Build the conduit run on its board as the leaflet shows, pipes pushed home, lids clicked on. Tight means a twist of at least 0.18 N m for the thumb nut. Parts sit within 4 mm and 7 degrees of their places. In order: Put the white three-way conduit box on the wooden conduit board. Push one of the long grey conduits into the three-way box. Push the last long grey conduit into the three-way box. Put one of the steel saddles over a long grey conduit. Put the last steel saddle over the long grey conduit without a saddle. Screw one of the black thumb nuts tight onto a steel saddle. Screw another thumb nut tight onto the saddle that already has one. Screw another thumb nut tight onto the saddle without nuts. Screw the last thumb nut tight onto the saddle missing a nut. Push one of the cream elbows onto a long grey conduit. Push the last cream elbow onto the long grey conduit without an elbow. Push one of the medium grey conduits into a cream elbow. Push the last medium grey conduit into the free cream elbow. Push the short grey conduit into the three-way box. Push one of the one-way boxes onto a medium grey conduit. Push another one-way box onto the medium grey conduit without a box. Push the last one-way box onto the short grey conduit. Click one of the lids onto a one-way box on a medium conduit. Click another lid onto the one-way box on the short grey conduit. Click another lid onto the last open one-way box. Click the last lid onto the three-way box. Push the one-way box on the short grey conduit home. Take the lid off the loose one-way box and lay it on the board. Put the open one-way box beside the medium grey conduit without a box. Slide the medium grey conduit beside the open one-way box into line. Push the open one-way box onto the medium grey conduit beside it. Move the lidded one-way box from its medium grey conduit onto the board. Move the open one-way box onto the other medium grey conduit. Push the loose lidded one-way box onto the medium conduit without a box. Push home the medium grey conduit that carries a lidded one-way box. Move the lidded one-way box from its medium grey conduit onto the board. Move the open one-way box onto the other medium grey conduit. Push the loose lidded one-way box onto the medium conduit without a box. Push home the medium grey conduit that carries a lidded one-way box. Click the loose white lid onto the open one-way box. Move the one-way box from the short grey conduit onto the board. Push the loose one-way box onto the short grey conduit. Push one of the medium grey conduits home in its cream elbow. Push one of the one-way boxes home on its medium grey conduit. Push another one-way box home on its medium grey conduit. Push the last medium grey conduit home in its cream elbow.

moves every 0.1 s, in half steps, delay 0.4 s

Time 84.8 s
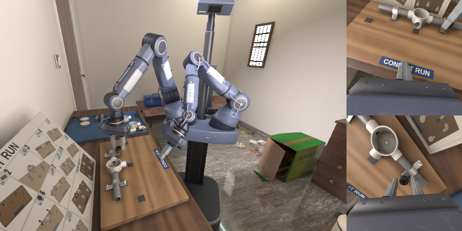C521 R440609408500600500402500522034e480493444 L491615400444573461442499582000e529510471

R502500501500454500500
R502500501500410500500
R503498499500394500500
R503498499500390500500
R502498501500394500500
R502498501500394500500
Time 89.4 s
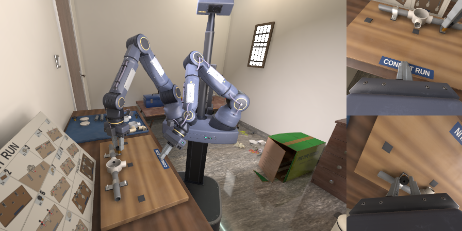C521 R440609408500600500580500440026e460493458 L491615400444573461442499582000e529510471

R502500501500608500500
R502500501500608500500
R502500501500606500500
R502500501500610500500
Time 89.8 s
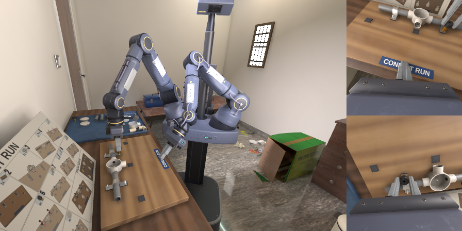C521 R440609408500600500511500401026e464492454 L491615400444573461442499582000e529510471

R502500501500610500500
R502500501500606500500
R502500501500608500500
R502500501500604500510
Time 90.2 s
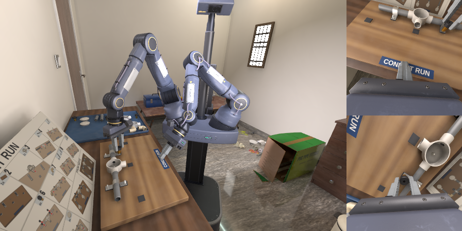C521 R440609408500600500436500423026e470492450 L491615400444573461442499582000e529510471

R502500501500574500508
R502500501502542501500
R502500501502518501500
R502500501500504500500
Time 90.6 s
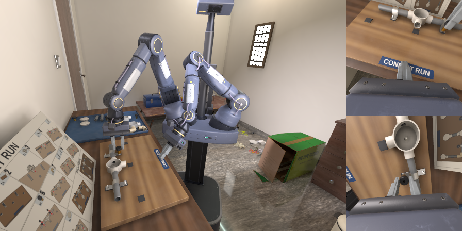C521 R440609408500600499400500494026e478492445 L491615400444573461442499582000e529510471

hold
R502498501
hold
hold
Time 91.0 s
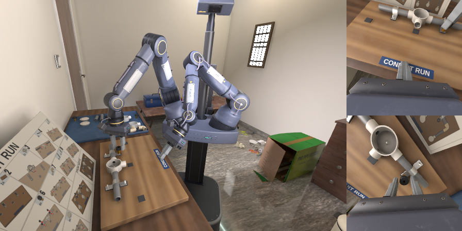C521 R440609408500600500403500522034e480493444 L491615400444573461442499582000e529510471

R502498501500454500500
R502498501500410500500e464494524
R502498501500394500500
R502498501500392500500
R503500499500394500500
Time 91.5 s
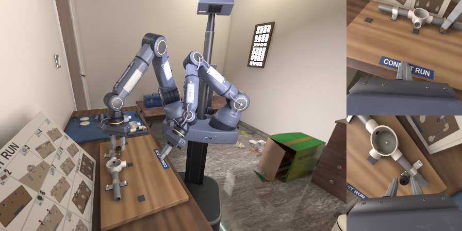C521 R440609408500600500400500508034e478493445 L491615400444573461442499582000e529510471

R503498499500390500500
R502498501500390500500
R502498501500392500500
R504500502500392500500
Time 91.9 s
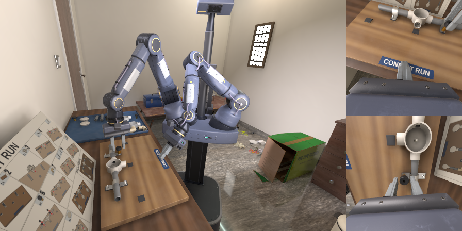C521 R440609408500600500424500435034e471492450 L491615400444573461442499582000e529510471

R504500502500394500500
R502498501500392500500
R502498501500394500500
R502498501500392500500
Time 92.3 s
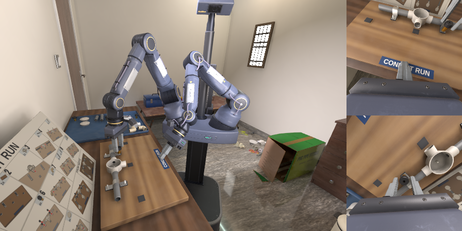C521 R440609408500600500496500400034e465492454 L491615400444573461442499582000e529510471

R502498501500390500500
R502498501500392500500
R502500501500394500500
R502500501500392500500
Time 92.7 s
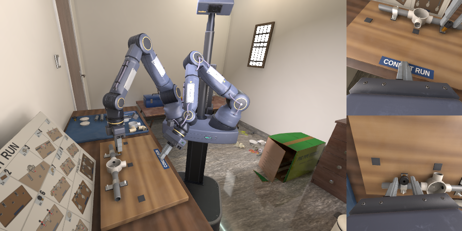C521 R440609408500600500569500428034e460493457 L491615400444573461442499582000e529510471

R502498501500392500500
R502498501500394500500
R502498501500392500500
R502500501500392500500
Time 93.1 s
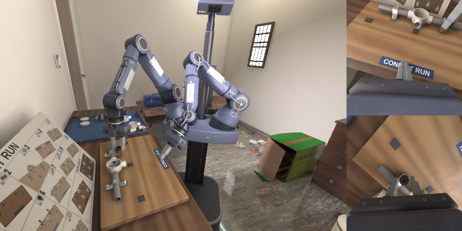C521 R440609408500600500600500501034e455495461 L491615400444573461442499582000e529510471

R502500501499394502500
R503498499499394502500
R504498500500392500500
R502500501500390500500
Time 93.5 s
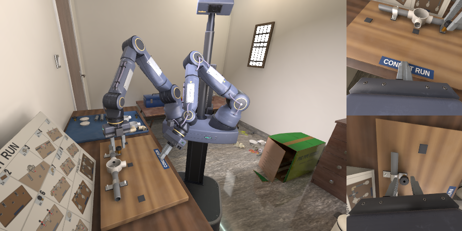C521 R440609408500600500568500574034e451496463 L491615400444573461442499582000e529510471

R502500501500398500489
R502498501500426500500
R503498499500466500500
R503498499500528500500
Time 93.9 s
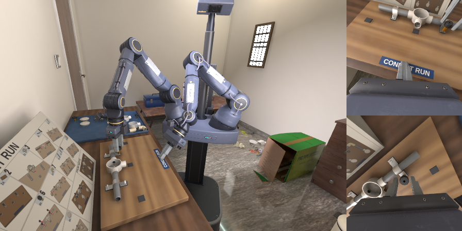C521 R440609408500600499484500599034e447498466 L491615400444573461442499582000e529510471

R502500501500580500500e510496494
R502500501500604500494
R502500501500608500500
R502500501500610500500
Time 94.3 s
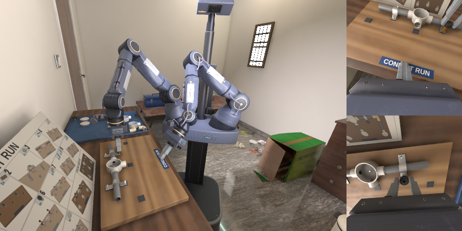C521 R440609408500600500471500596026e446499467 L491615400444573461442499582000e529510471

R502500501500610500500
R502500501500606500500
R502500501500608500500
R502500501500610500500
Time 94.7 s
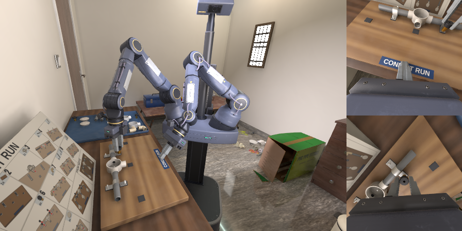C521 R440609408500600500548500588026e449497465 L491615400444573461442499582000e529510471

R502500501500606500500
R502500501500610500500
R502500501500608500500
R502500501500608500500
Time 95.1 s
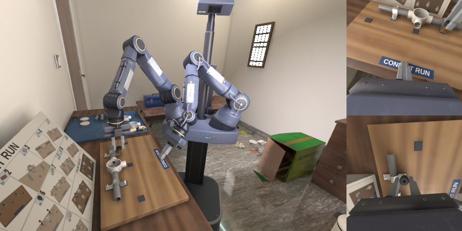C521 R440609408500600500596500527026e454495462 L491615400444573461442499582000e529510471

R502500501500608500500
R502500501500608500500
R502500501500606500500
R502500501500606500500e516498488
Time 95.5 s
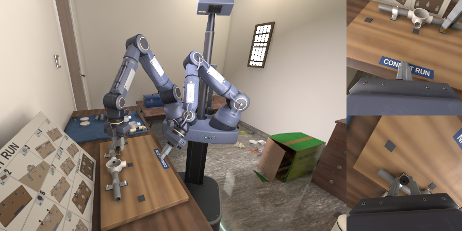C521 R440609408500600500579500439026e458494459 L491615400444573461442499582000e529510471

R502500501500610500500
R502500501500608500500
R502500501500608500500
R502500501500606500500
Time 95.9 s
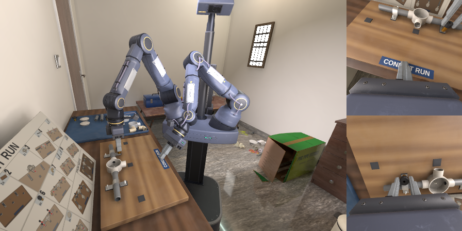C521 R440609408500600500521500402026e463493455 L491615400444573461442499582000e529510471

R502500501500606500500
R502500501500608500500
R502500501500606500500
R502500501500610500500
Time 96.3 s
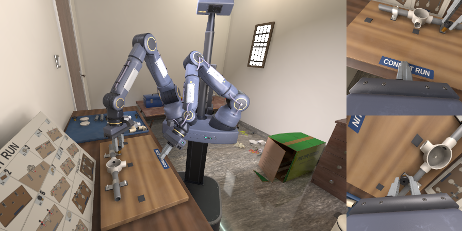C521 R440609408500600500444500417026e468492452 L491615400444573461442499582000e529510471

R502500501500602500510
R502500501500574500508
R502500501500542500500
R502500501502518501500
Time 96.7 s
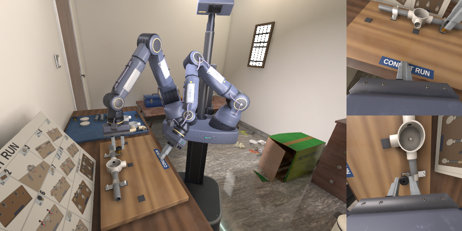C521 R440609408500600499401500484026e475492447 L491615400444573461442499582000e529510471

hold
R502498501500500500500
hold
hold
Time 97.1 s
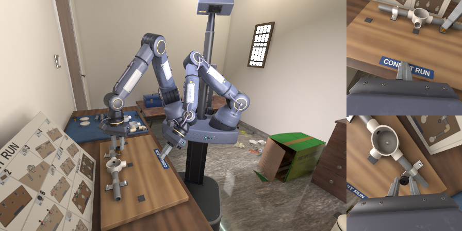C521 R440609408500600500403500522035e479493444 L491615400444573461442499582000e529510471

hold
R503498499500454500500
R503498499500410500500
R502498501500392500500
R502500501500392500500
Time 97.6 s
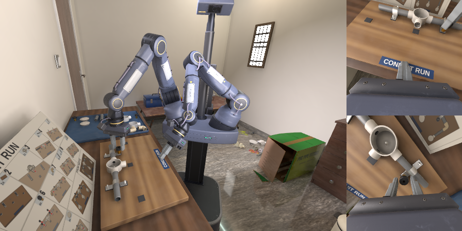C521 R440609408500600500403500522034e479493444 L491615400444573461442499582000e529510471

R502500501500392500500
R502498501500392500500
R502498501500392500500
R502498501500394500500
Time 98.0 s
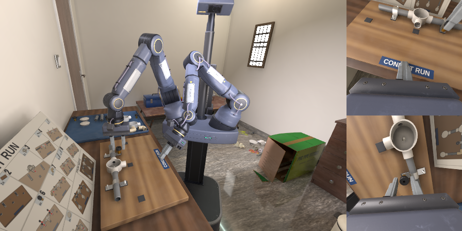C521 R440609408500600500413500451034e473492448 L491615400444573461442499582000e529510471

R502498501500394500500
R502498501500392500500
R502498501500392500500
R502498501500390500500
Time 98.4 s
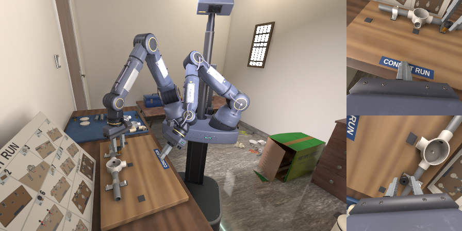C521 R440609408500600500466500406034e466492453 L491615400444573461442499582000e529510471

R504500502500392500500
R504500502500394500500
R502498501500394500500
R502498501500394500500
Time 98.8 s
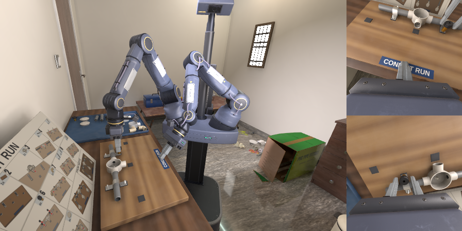C521 R440609408500600500554500416034e461493457 L491615400444573461442499582000e529510471

R502498501500392500500
R502500501500390500500
R502500501500392500500
R502498501500394500500e474510515
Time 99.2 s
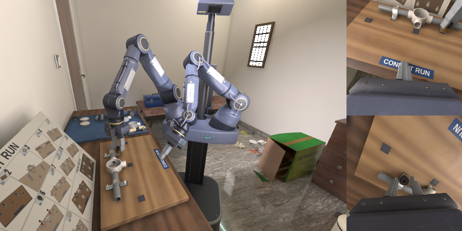C521 R440609408500600500596500470034e456494460 L491615400444573461442499582000e529510471

R502498501499392502500
R502500501499394502500
R502500501500392500500
R502498501500392500500
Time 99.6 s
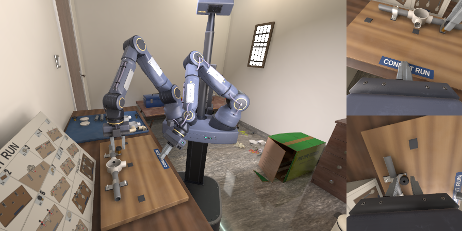C521 R440609408500600500587500550034e451496463 L491615400444573461442499582000e529510471

R502498501500394500500
R504500502500398500489
R502500501500424500500
R503498499500464500500
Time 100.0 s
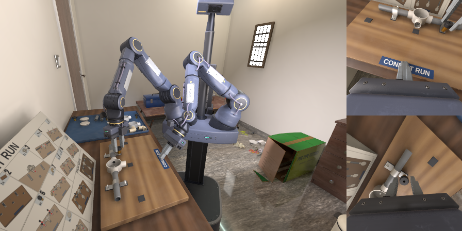C521 R440609408500600500524500597034e447498466 L491615400444573461442499582000e529510471

R503498499500528500500
R502498501499580502495
R502498501500604500500
R502498501500610500500
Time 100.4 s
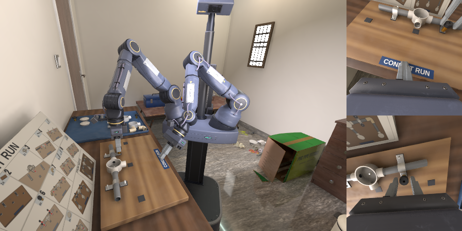C521 R440609408500600500461500592026e444500467 L491615400444573461442499582000e529510471

R502498501500608500500
R502498501500606500500
R502498501500608500500
R502498501500608500500
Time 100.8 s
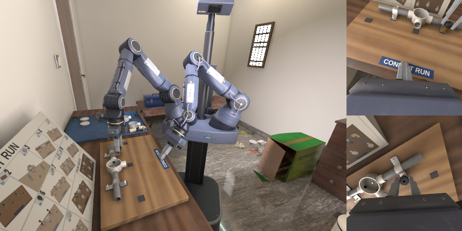C521 R440609408500600500529500596026e448498465 L491615400444573461442499582000e529510471

R502498501500608500500
R502498501500608500500
R502498501500608500500
R502498501500606500500
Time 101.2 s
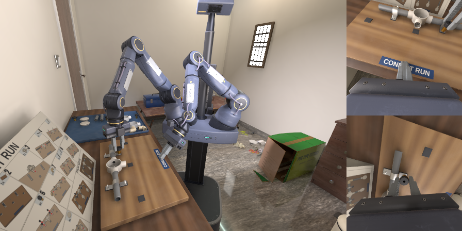C521 R440609408500600500584500554026e452496462 L491615400444573461442499582000e529510471

R502498501500606500500e515498490
R502498501500606500500
R502498501500606500500
R502498501500608500500
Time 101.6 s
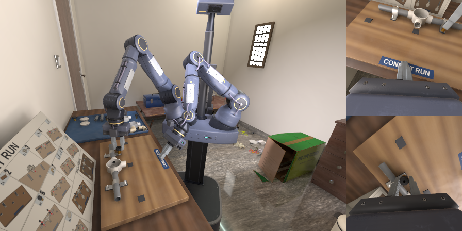C521 R440610408500600500597500475026e457494459 L491615400444573461442499582000e529510471

R502498501500610500500
R502498501500608500500
R502498501500608500500
R502498501500608500500
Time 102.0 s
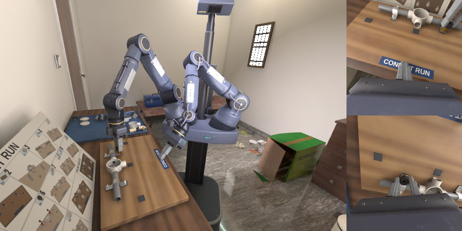C521 R440610408500600500540500408026e461493456 L491615400444573461442499582000e529510471

R502498501500606500500
R502498501500608500500
R502498501500606500500
R502498501500610500500
